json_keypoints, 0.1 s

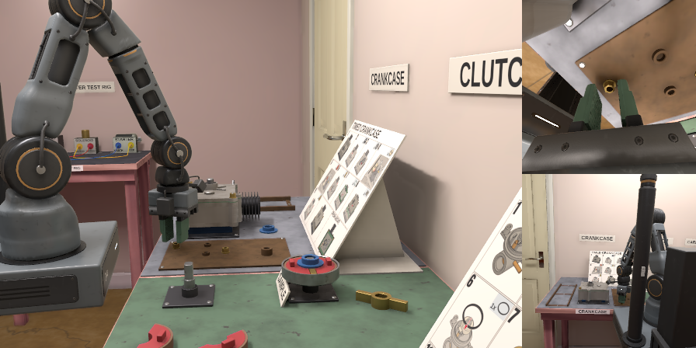R 311 111 30, 0 0 -100, 88 -47 -1, 25. Base. Camera 315 -974 354, 17 97 -17, 98 -18 -2
{"arm": {"points": [311.4, 110.9, 149.9, 291.0, 121.6, 30.0, 330.6, 100.6, 29.8]}, "base": [0.0, 0.0, 0.000]}

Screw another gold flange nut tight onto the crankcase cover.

{"arm": {"points": [311.7, 110.0, 138.8, 291.4, 120.7, 18.9, 331.0, 99.7, 18.8]}, "base": [0.1, 0.0, 0.000]}
